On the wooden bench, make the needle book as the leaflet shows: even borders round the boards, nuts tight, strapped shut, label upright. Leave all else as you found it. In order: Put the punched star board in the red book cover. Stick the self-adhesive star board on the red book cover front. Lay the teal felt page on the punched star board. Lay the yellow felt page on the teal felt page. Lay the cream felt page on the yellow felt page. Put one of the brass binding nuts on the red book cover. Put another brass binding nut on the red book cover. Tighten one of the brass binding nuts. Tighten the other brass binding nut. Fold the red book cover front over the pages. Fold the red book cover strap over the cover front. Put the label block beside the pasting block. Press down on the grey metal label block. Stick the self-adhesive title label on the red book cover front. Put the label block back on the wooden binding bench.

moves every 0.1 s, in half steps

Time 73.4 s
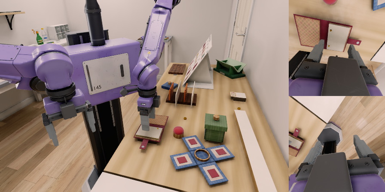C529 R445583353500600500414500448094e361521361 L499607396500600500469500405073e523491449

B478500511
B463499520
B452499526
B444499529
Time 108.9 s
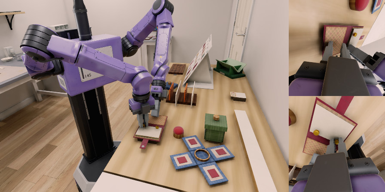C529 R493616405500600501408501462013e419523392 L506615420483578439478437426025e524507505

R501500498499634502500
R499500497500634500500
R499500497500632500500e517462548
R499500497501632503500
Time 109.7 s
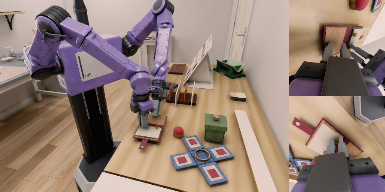C529 R493616404501600501445500584013e426511409 L506615420482577439478437426025e525508505

hold
hold
hold
R501500498500482500510
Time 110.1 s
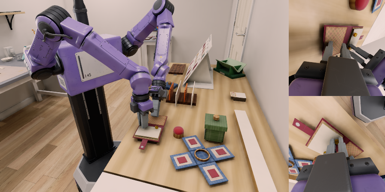C529 R493616404501600501446499584013e426511409 L506615420482577439478437426025e525508505

R501500498500462500508
R500500500500428500500
R500500500500398500500
R500502500500378500500e482528449
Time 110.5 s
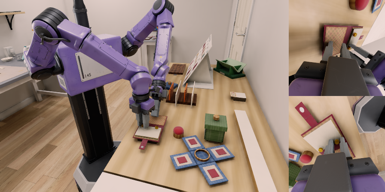C529 R493616404500600501415500552021e425512406 L506615420482578439478437426025e525508505

R501500498500370500500
R501500498500368500500
R501500498501366498500e480538448
R502500501501366498500
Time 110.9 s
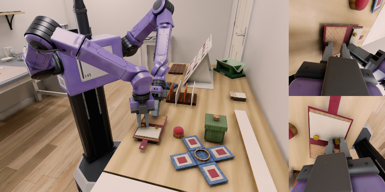C529 R493616404500600501403500476021e422518397 L506615420482578439478437426025e525508505

R500502500501366498500e480544453
R501502498498368499500
R501502498498368499500e485546460
R503500499500366500500
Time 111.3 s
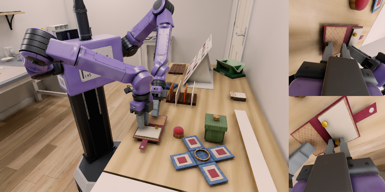C529 R493616404500600500449500414021e419525390 L506615420482578439478437426025e525508505

R503500499500366500500e487548465
R501500498500366500500
R500502500500368500500e489548474
R500502500500368500500
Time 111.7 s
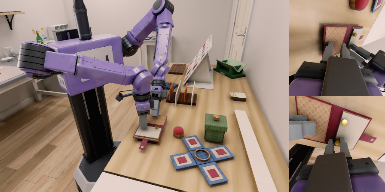C529 R493616404500600500525500403021e417533384 L506615420482578439478437426025e525507505

R500502500501366498500
R501500498501366498500e490544481
R503500499501366498500
R501500498498366499500e493546484
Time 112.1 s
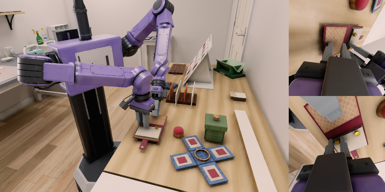C529 R493616404500600501587500450021e415540381 L506615420482578439478437426025e525508505

R502500501498366499500
R500502500498368499500e495546488
R501502498500368500500
R500502500500368500500e493542492
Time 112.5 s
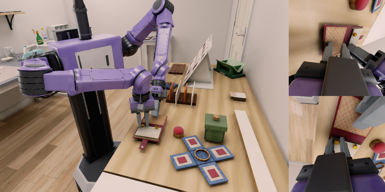C529 R493616404500600500599500517021e414548379 L506615420482578439478437426025e525507505

R501500498500366500500
R502500501501366498500e494542494
R503500499501366498500
R501502498501366498500e496544498
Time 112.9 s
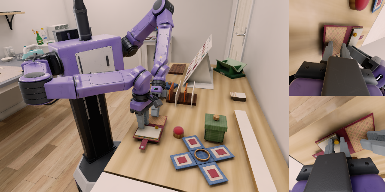C529 R493616404501600501548499588021e413554378 L506615420482578439478437426025e525508506

R500502500498366499500
R500502500498366499500e497544501
R500502500498366499500
R500500500500366500500e498544504
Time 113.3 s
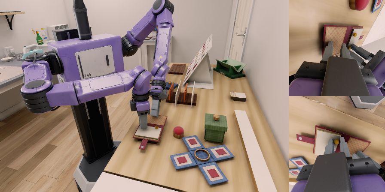C529 R493616404501600500471500596021e413561378 L506615420482578439478437426025e525507505

R501500498500374500500
R501502498500410500500
hold
hold
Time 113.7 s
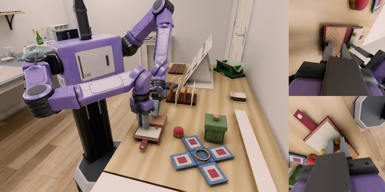C529 R493616404501600501430500571021e413566379 L506615420482578439478437426025e525507505

R500500500
hold
hold
R500500500500516500479
R502502501500536500500
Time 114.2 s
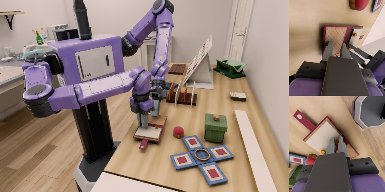C529 R493616404501600501433500574013e413566379 L506615420482578439478437426025e525507505

R503502499500572500500e499484497
R503500499502604501500
R500500500502624501500e499472497
R500500500502632501500 Le497500494
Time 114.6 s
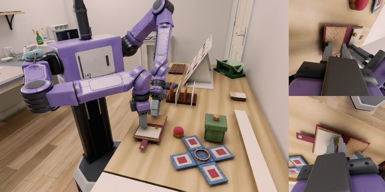C529 R493616404501600501486499599013e413562378 L506615420482578439478437426026e525507505

R500502500500634500500
R500502500499636502500
R502500501501636503500e505454503
R502500501502636501500
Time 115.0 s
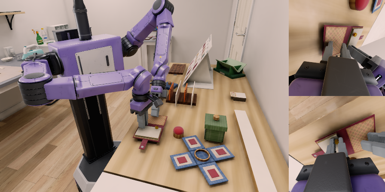C529 R493616404501600500553500585013e413555378 L506615420482578439478437426025e525507505

R502500501502636501500e504460505
R502500501500636500500
R502500501500636500500e505460507
R502500501500636500500
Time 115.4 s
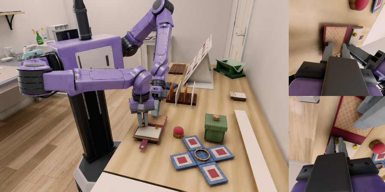C529 R493616404500600500600500510013e414547379 L506615420482578440478437426026e524507505

R502500501502636501500e506462510
R502500501502636501500
R502500501502636501500e508462514
R502500501502636501500
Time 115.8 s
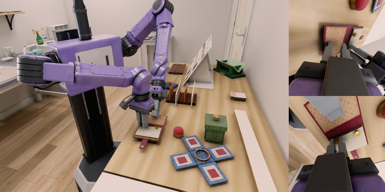C529 R493616404500600500582500443013e415540381 L506615420482578440478437426026e524507505

R502500501502636501500e511460517
R504500502502636501500
R504500502499636502500e513458523
R504500502499636502500
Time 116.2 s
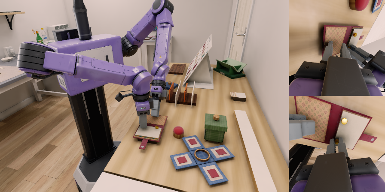C529 R493616404500600500506500400013e417533384 L506615420483578439478437426026e524507505

R503500499500636500500
R503500499500636500500e510456531
R503500499500636500500
R503500499500636500500e513460535
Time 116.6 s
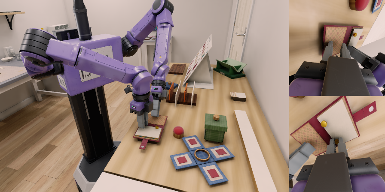C529 R493616404500600501439500420013e419525390 L506615420483578439478437426026e524507505

R503500499500636500500
R503500499500636500500
R503500499500636500500e516460545
R501500498500636500500
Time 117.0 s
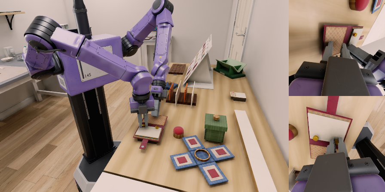C529 R493616404500600501401500489013e422518397 L506615420483578439478437426026e524507505

R501500498500636500500
R501500498501634503500e519468554
R500500500501634503500
R500500500499628502500e519478554
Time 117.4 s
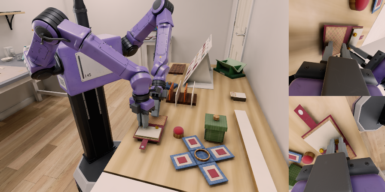C529 R493616404501600501430499571013e425512406 L506615420482578439478437426026e524507505

R501500498499592502500
hold
hold
hold
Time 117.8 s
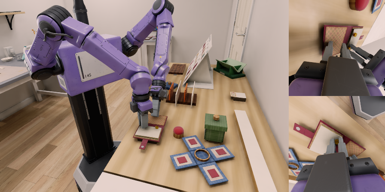C529 R493616404500600501454499589013e426510411 L506615420482578439478437426026e524507505

hold
R500500500500484500510
R500500500500464500508
R500500500500428500500
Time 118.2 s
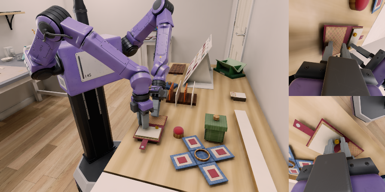C529 R493616404500600501444499583021e426511410 L506615420482578439478437426025e524507505

R500500500500396500500e484518455
R500500500501376498500
R501500498501368498500
R501502498501366498500e480536446
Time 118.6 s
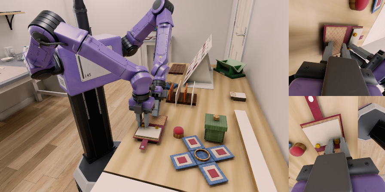C529 R493616404500600501403500525021e423514402 L506615420482578439478437426026e524507505

R501500498498364499500
R501500498498364499500e481542448
R500500500498364499500
R500502500500364500500e484546455
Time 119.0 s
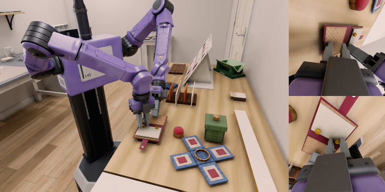C529 R493616404500600501415500447021e420521393 L506615420482578439478437426026e524507505

R500502500500364500500
R501500498500366500500e486548463
R501500498500366500500
R501500498500366500500e487548470
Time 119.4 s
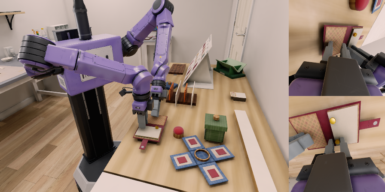C529 R493616404500600500479500402021e418529387 L506615420482578439478437426025e524507505

R501502498500364500500
R501502498500364500500e488548475
R501500498501364498500
R501500498501364498500e493548480
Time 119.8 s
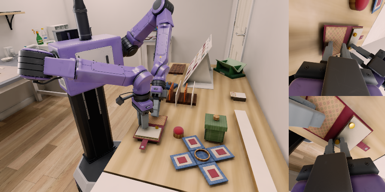C529 R493616404500600501556501417021e416537383 L506615420482578439478437426025e524507505

R500500500499364497500
R500502500498364499500e494546485
R500502500498364499500
R501502498500364500500e497548489
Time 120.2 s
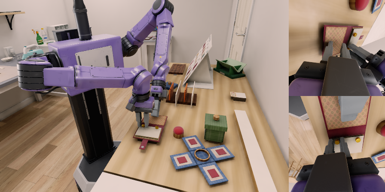C529 R493616404500600500597500474021e415544380 L506615420482578439478437426025e524507505

R501500498500364500500
R502500501500366500500e495542493
R502500501499366497500
R502502501501364498500e494542494
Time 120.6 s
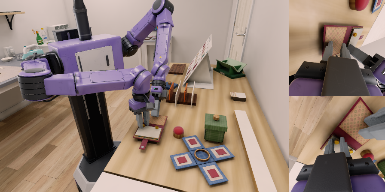C529 R493616405501600500580499560021e414551378 L506615420482578439478437426025e524507505

R501502498500364500500e496542495
R501502498500364500500
R500500500500364500500e500540500
R500500500501364498500 Le499502493
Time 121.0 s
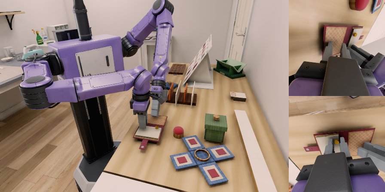C529 R493616404500600501512499599021e413558378 L506615420482578439478437426025e524508505

R500500500501364498500e499542502
R501500498499364497500
R500502500498372499500e502540505
R500502500498410499500
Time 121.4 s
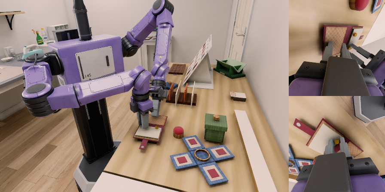C529 R493615404501600501439500579021e413565378 L506615420482578439478437426026e525508505

R502502501500452500500
hold
hold
hold
hold
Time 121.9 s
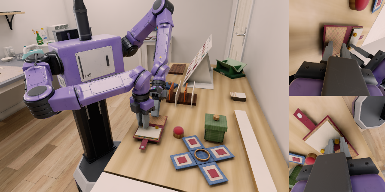C529 R493616404501600501429500571021e413567379 L506615420482578439478437426025e524507505

R501500498500516500479
R501500498500536500500
R501500498500572500500e497480496
R500500500499604502500
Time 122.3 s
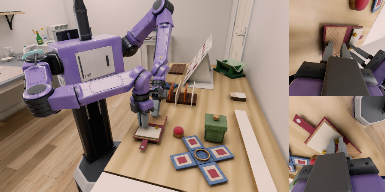C529 R493616404501600501444500583013e413565378 L506615420482578439478437426025e524507505

R500500500501624503500e497466496
R500500500502632501500
R500500500502636501500e499464497
R500500500500636500500
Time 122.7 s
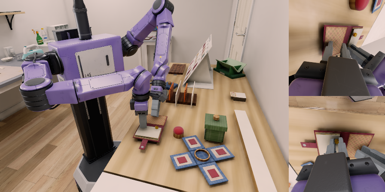C529 R493616404501600501506499600013e413559378 L506615420482578439478437426026e524507505

R500500500499636502500e504462502
R499500502501636503500
R499500502502636501500e503460504
R501500503502636501500
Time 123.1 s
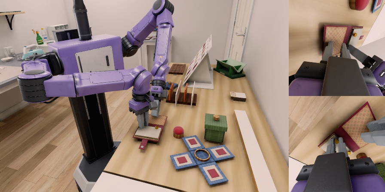C529 R493616404500600500582500557013e414552378 L506615420482578440477437426026e525508506

R502500501500636500500e503460506
R502500501500636500500
R502500501500636500500e506460510
R502500501502636501500
